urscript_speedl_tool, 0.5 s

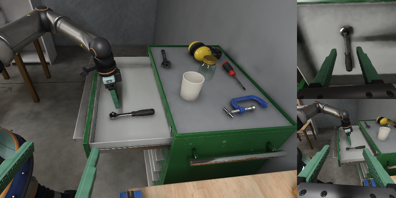R -109 229 138, -3 28 96, 99 11 0, 80. L -97 483 539, 17 99 3, -20 1 98, 47. Camera 1430, 4 65 76, 100 -6 0

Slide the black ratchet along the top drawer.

speedl(in_tool([0.000, 0.000, 0.000, 0.00, 0.00, 0.00]), a=5) # right
rq_move(0) # right
speedl(in_tool([-0.002, 0.001, 0.070, 0.00, 0.00, 0.00]), a=5) # left
rq_move(147) # left
